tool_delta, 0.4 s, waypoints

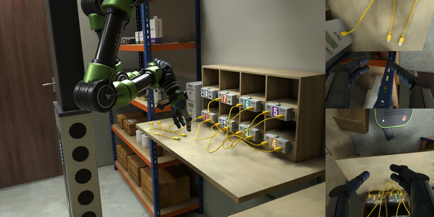R 72 342 1113, 24 96 11, -42 0 91, 46, tips 0 -31 145, 12 31 147, -12 32 146. L -54 368 1828, 19 88 43, -96 25 -10, 46, tips 0 32 145, 12 -31 146, -12 -31 146. Base. Camera 1402, -1 23 97, 100 5 0

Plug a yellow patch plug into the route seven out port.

R500500500500500500501t500500500i500501500m500500500 L544524607476531503501t500500500i500499500 B500500500
